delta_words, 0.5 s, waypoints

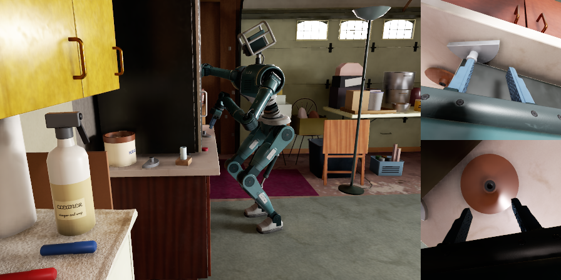R -224 339 2100, -20 96 -21, -89 -9 44, 68. L -1 380 1914, -42 91 8, 2 10 -99, 56. Base. Camera 462, 0 24 97, 100 1 0

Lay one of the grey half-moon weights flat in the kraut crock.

R left 22 down 47 near 24 tipnear 6 cw 18 tipright 2 L left 26 down 10 away 51 tipnear 6 tipleft 3 B500500500
